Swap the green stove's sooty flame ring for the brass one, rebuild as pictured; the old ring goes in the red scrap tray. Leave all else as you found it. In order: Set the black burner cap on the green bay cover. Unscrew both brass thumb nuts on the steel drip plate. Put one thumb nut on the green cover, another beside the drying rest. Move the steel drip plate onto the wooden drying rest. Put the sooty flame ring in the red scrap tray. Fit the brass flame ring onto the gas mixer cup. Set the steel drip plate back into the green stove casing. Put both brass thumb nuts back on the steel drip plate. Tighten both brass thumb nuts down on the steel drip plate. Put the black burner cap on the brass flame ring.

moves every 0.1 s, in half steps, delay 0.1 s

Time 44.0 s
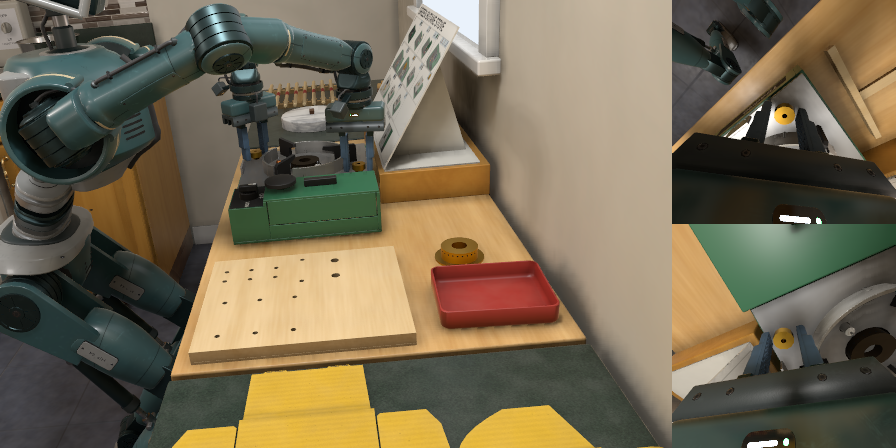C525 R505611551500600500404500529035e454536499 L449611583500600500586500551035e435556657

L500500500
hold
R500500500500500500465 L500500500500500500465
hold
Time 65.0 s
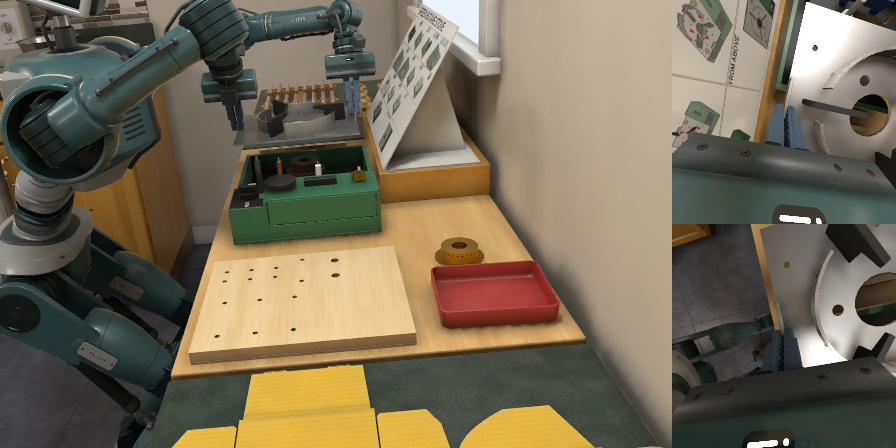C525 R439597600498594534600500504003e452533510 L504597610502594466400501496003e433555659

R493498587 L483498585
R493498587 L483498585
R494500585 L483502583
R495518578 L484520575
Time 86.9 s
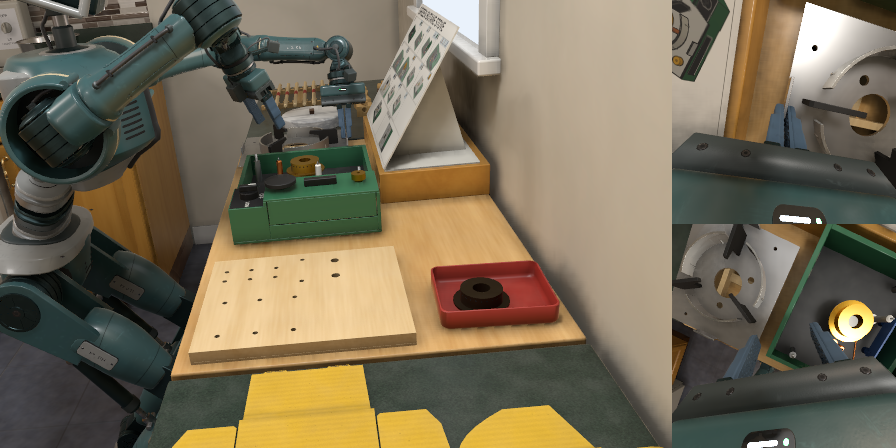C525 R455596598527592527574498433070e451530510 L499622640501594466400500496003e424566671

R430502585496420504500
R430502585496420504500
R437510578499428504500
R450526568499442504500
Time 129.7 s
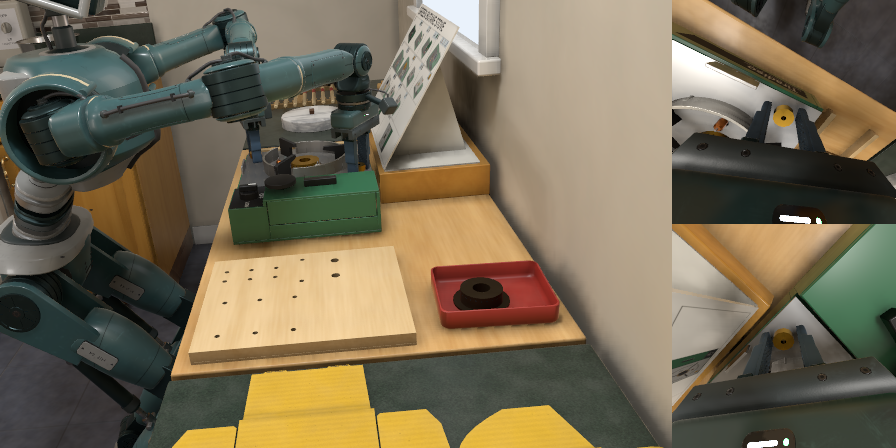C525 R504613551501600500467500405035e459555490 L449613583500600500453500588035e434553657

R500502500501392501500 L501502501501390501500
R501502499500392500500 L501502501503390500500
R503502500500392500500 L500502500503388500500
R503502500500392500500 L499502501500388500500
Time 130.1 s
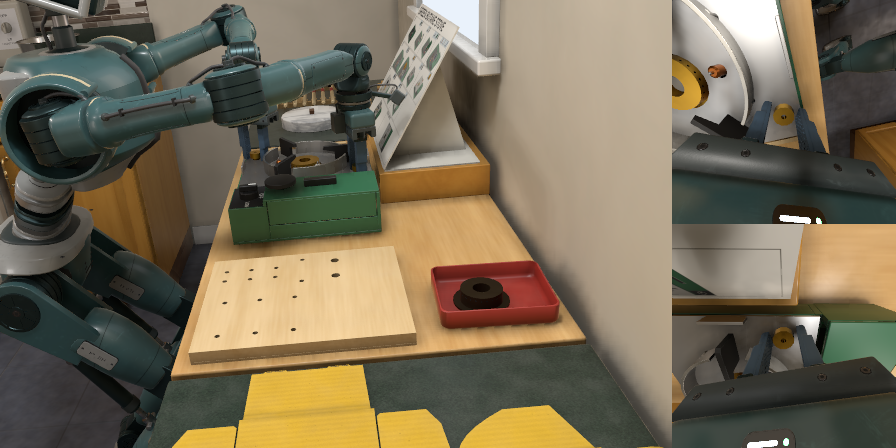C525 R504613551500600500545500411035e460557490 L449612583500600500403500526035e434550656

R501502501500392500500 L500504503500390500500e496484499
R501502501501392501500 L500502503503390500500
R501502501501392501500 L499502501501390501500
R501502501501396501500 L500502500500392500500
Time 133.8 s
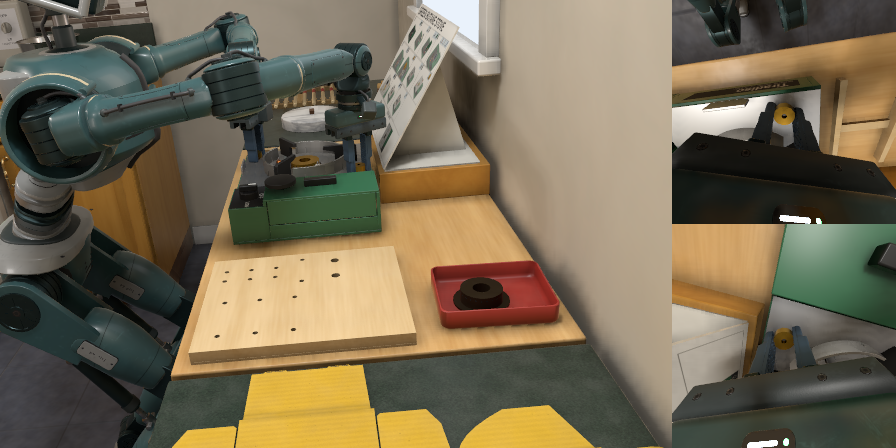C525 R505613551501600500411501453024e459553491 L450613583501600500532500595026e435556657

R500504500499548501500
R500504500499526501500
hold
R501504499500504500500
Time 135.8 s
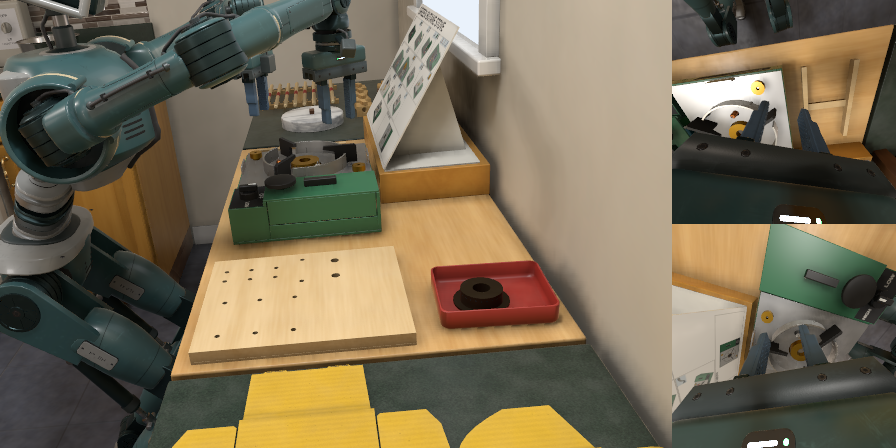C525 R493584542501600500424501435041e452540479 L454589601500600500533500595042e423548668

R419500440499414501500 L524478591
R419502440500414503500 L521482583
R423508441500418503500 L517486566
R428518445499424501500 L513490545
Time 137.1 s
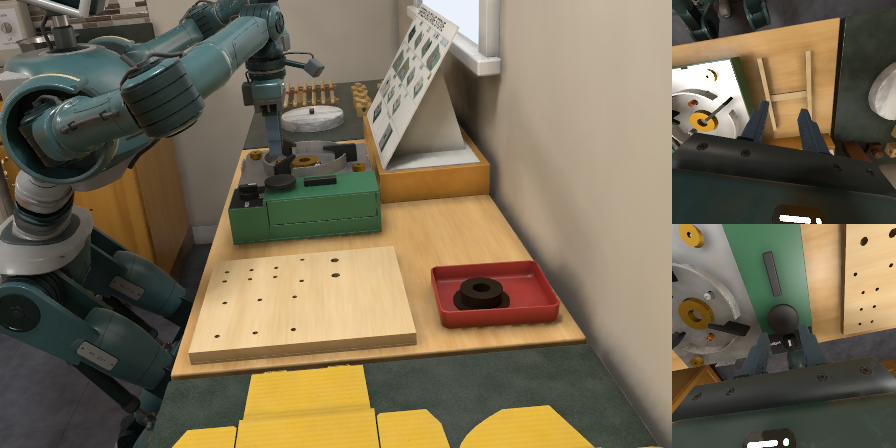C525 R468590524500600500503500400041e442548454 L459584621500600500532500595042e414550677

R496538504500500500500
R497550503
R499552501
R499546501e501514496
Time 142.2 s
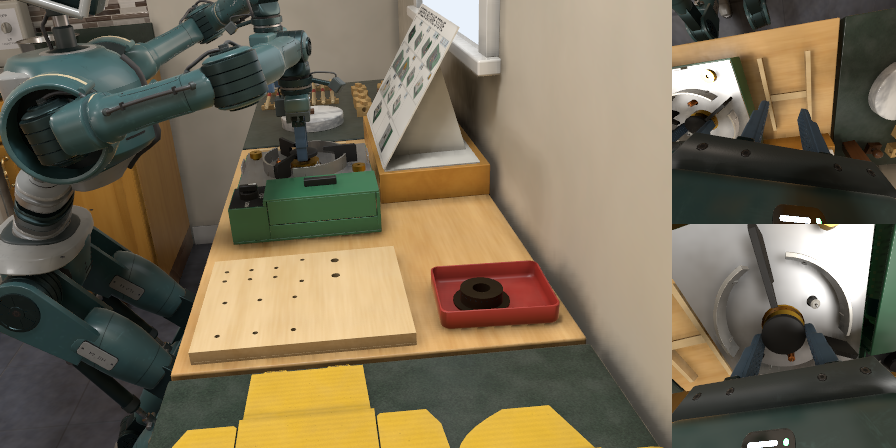C525 R476608568500600500503500400056e459551494 L459584621500600500532500595042e414550677

R500514500
hold
hold
hold
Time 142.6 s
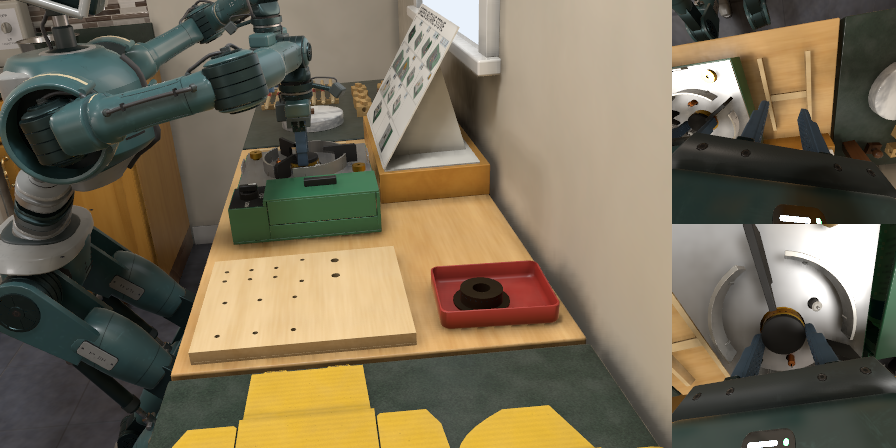C525 R476610568500600500503500400056e459552494 L459584621500600500532500595042e414550677

R499506501500500500515
hold
R500504500
hold
R500490500
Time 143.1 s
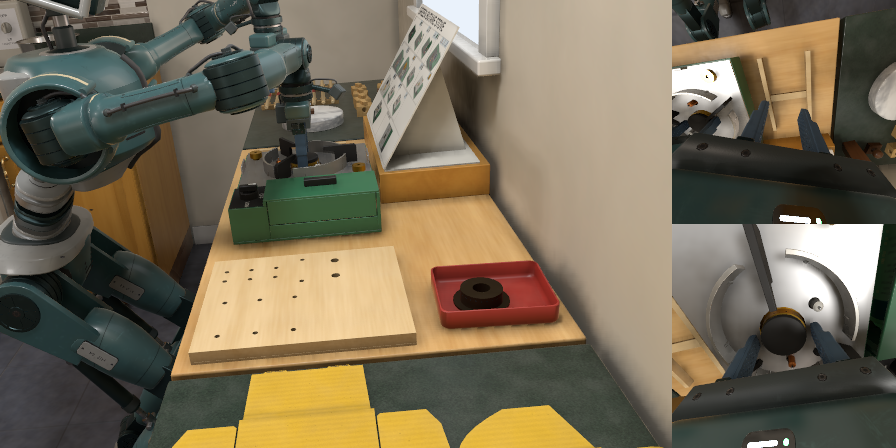C525 R476611568500600499503499400071e459552495 L459584621500600500532500595042e414550677

R500478500
R500456500
R500432500
R497416494
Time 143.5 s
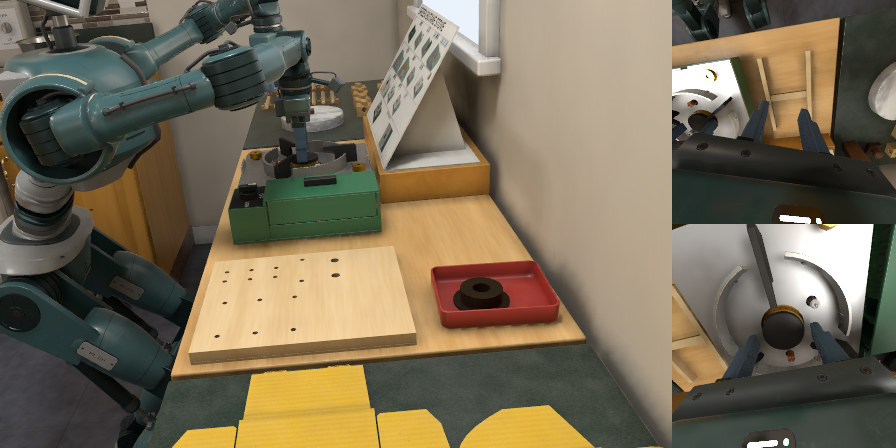C525 R476604568500600500503500400071e458548495 L459584621500600500532500595042e414550677

R488412481
R475420463
R462438442
R457454432
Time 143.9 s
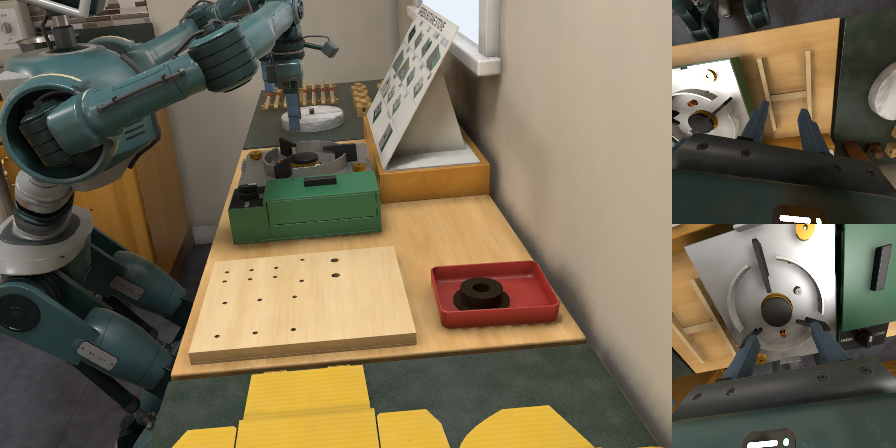C525 R472586562500600500503500400071e455540487 L459584621500600500532500595042e414550677

R457464432
R463474443
R475482460
R485490478
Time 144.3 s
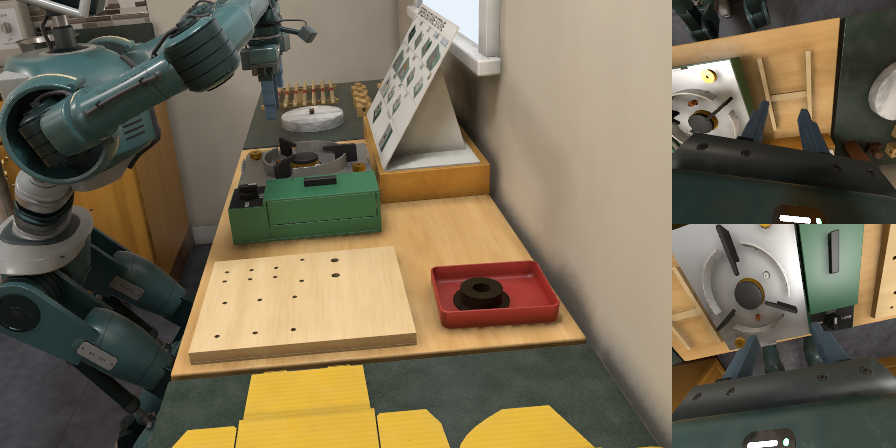C525 R464579549500600500503500400071e450538475 L459584621500600500532500595042e414550677

hold
hold
hold
hold
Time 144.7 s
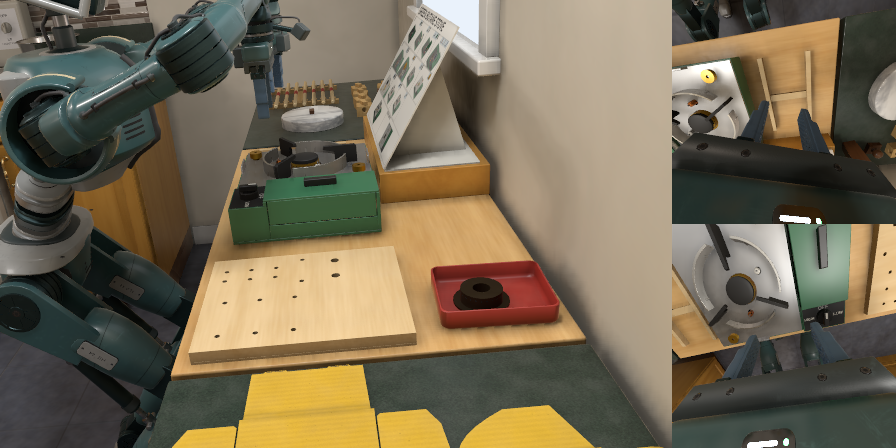C525 R463578547500600500503500400071e450538474 L459584621500600500532500595042e414550677

hold
hold
hold
hold
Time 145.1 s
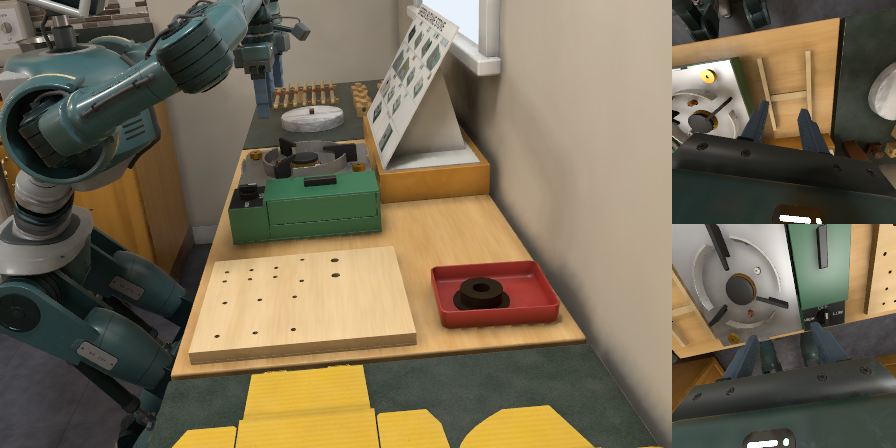C525 R463578547500600500503500400071e450538474 L459584621500600500532500595042e414550677

hold
hold
hold
hold
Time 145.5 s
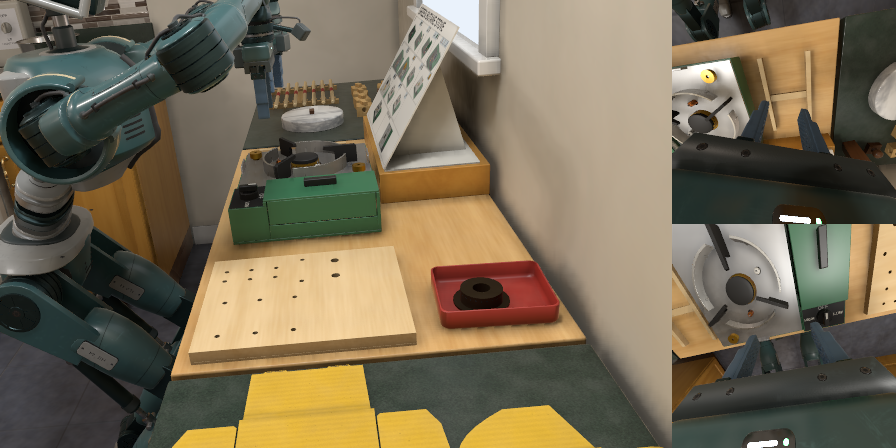C525 R463578547500600500503500400071e450538474 L459584621500600500532500595042e414550677

done
